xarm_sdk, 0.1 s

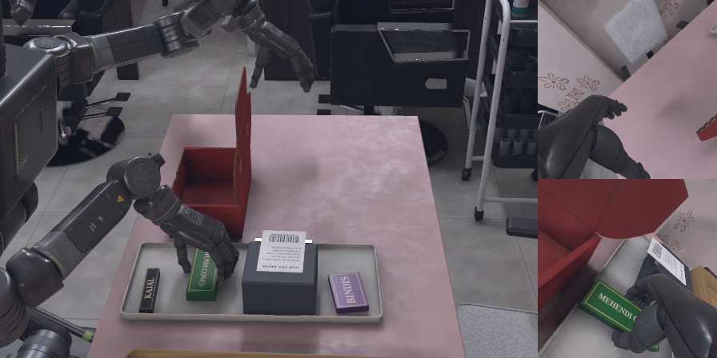R 502 -191 21, 0 0 -100, 99 12 0, 50, tips 15 14 125, 21 79 126, 4 79 125, -12 79 122, -28 78 109. L 563 278 157, 0 0 -100, -100 0 0, 96, tips 15 12 123, 21 -106 124, 4 -106 125, -13 -107 122, -28 -104 102. Base. Camera 824 -1255 908, -16 83 -54, 98 17 -3
right.set_servo_cartesian([501.6, -191.5, 20.7, -180.0, -0.2, 97.0])
right.set_gripper_position(441)
right.move_thumb(15.2, 14.3, 124.5)
right.move_index(20.9, 79.1, 125.6)
right.move_middle(4.0, 78.9, 125.3)
right.move_ring(-12.3, 78.6, 121.7)
right.move_little(-27.9, 77.9, 109.0)
left.set_servo_cartesian([563.1, 278.3, 156.6, 179.9, -0.1, -89.9])
left.set_gripper_position(850)
left.move_thumb(15.1, 12.0, 123.1)
left.move_index(21.1, -105.7, 124.2)
left.move_middle(4.0, -106.2, 125.3)
left.move_ring(-12.5, -106.9, 121.5)
left.move_little(-28.1, -104.4, 102.2)
base.move(0.0, 0.0, 0.0)

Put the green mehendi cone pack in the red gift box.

right.set_servo_cartesian([501.6, -191.6, 20.5, -179.9, -0.2, 97.0])
right.set_gripper_position(288)
right.move_thumb(15.3, 18.3, 124.5)
right.move_index(20.9, 74.1, 125.6)
right.move_middle(4.0, 73.9, 125.3)
right.move_ring(-12.3, 73.6, 121.7)
right.move_little(-27.9, 71.9, 109.0)
left.set_servo_cartesian([563.2, 278.4, 156.6, 179.8, -0.1, -89.9])
base.move(-0.2, 0.0, 0.0)
